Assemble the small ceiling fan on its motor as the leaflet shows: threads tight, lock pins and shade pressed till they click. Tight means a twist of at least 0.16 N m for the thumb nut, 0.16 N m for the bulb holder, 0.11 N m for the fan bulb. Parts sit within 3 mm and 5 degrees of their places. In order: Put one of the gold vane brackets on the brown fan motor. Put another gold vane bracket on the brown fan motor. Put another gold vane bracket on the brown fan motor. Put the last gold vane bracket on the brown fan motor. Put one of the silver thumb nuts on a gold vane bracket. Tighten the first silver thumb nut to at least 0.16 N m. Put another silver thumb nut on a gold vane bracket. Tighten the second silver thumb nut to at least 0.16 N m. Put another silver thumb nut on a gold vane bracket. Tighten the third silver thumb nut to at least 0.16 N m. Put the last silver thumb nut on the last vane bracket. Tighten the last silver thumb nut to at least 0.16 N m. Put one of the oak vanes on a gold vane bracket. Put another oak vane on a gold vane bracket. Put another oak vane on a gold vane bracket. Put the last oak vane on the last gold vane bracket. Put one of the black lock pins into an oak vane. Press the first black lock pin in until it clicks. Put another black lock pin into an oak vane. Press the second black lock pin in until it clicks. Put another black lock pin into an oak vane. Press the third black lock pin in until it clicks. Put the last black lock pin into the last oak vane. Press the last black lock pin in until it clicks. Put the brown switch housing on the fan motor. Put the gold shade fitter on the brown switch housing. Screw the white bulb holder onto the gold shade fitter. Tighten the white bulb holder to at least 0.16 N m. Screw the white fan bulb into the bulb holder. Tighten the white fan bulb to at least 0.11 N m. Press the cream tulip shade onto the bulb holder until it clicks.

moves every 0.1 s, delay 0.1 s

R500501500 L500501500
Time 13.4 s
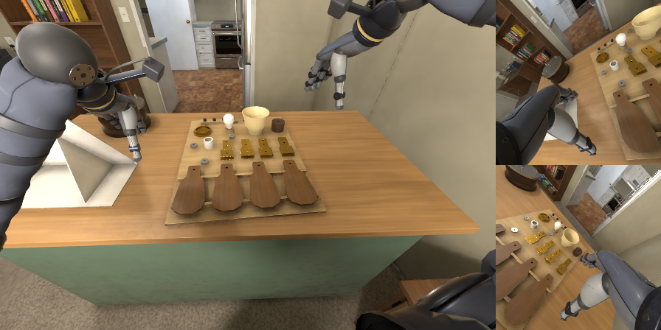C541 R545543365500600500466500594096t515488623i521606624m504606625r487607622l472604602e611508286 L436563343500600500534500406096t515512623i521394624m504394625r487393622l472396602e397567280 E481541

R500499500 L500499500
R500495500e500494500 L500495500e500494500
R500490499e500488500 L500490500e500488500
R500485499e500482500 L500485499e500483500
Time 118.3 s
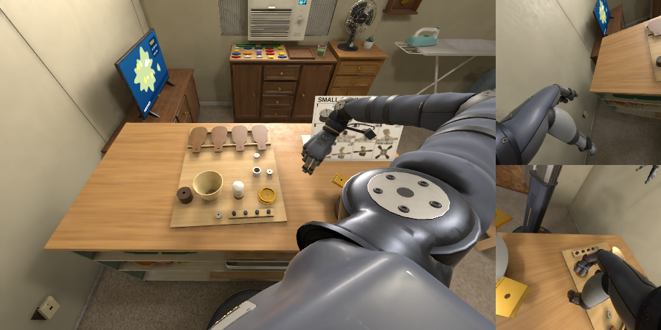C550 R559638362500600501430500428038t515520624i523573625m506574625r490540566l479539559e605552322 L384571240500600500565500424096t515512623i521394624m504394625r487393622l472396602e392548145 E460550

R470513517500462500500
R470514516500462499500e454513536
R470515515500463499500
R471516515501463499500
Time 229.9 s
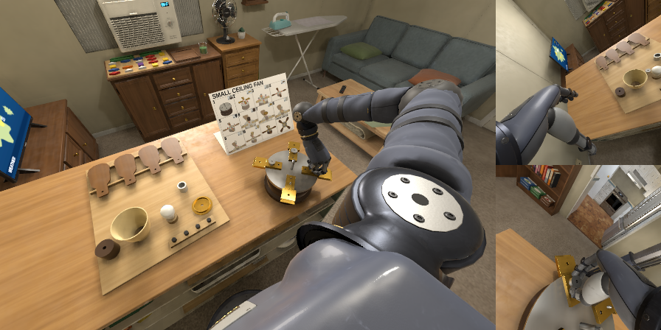C550 R564644365500600500548500412019t513528624i524561626m506563625r490540557l479541551e592556336 L384571240500600500565500424096t515512623i521394624m504394625r487393622l472396602e392548145 E460550

R500502499500556500500
R500502499500555500500
R500501499501555501500
R500501499501556501500
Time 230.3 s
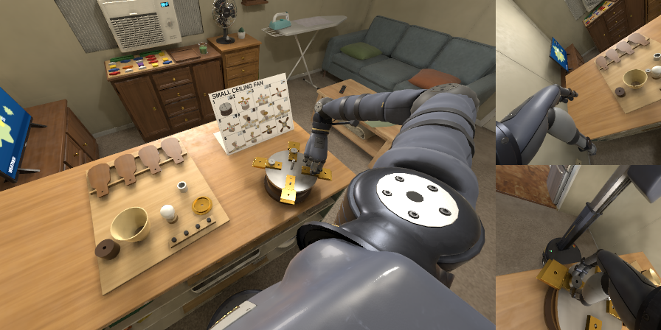C550 R564644365501600500467500406019t513528624i524561626m506563625r490542556l478541551e597556331 L384571240500600500565500424096t515512623i521394624m504394625r487393622l472396602e392548145 E460550

R500502500501556500500t505522493r499501500e529496465 Le499500500
R500502500501556500500
R500501500501552501500t504516495i499491497m500493497r500501500
R501501500501532501500t500506499i500497499m500498499r501500500
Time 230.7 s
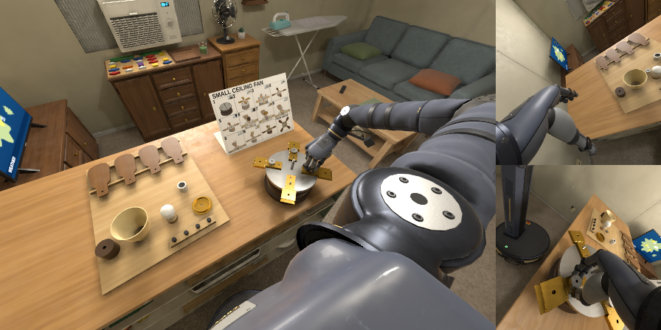C550 R564644366501600500408501462019t514529624i524562626m506563625r490543556l478541551e609554318 L384571241500600500565500424096t515512623i521394624m504394625r487393622l472396602e392547145 E460550

R500501500501512501500t499499500i500501500m500501500
Rt499497500i499502500m500501500r500499500
R500502500500499500500t500497500i499503500m500503500
Rt500496500i499504500m500504500
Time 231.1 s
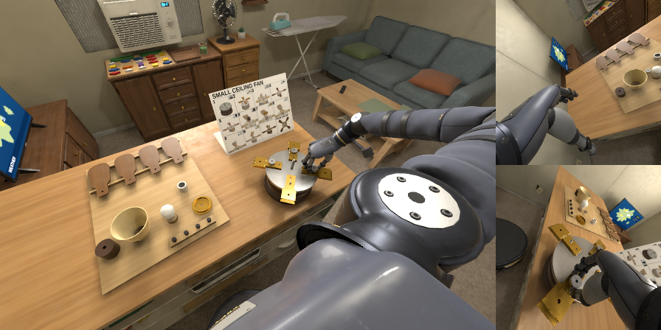C550 R564643366500600500400500491023t513527624i524563626m507566625r491542556l478541551e613552311 L384571240500600500565500424096t515512623i521394624m504394625r487393622l472396602e392547145 E460550

Rt501494500i500510499m500507500r500498503l500500503
Rt502496500i500508499m500505500r500499506l500499503
Ri500504500r500499506l501498506
Rr500500503l500499504
